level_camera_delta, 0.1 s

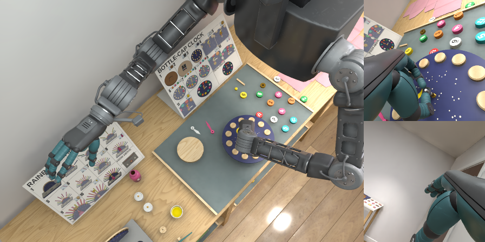R -329 790 233, -40 67 -62, -44 -74 -52, 96, tips 15 -12 123, 21 106 124, 4 106 125, -13 107 122. L 181 1375 542, 0 100 0, -16 0 -99, 4, tips 18 -31 107, 19 -56 109, 7 -44 65, -10 -42 58. Base. Camera 1439, -7 91 41, 100 8 0

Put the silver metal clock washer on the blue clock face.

R500500500t500500500i500500500r500500500 L500506500500500500496t500498498i500505497m500500501r500500500
